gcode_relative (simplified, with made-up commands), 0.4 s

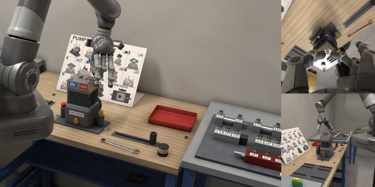R 442 254 1000, -16 -6 -99, -5 -100 7, 12, tips 0 -19 158, 30 95 176, 0 16 161, -30 96 176. Base. Camera -183 -1186 1596, 47 79 -39, 88 -47 9

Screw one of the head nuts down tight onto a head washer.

G91 G1 X0.8 Y0.9 Z0.1 A7.9 B-0.7 C44.9 S12.5
M100 (index) 0.0 24.8 -14.7
M100 (middle) 0.0 -0.2 -1.1
M100 (ring) 0.0 23.9 -14.8
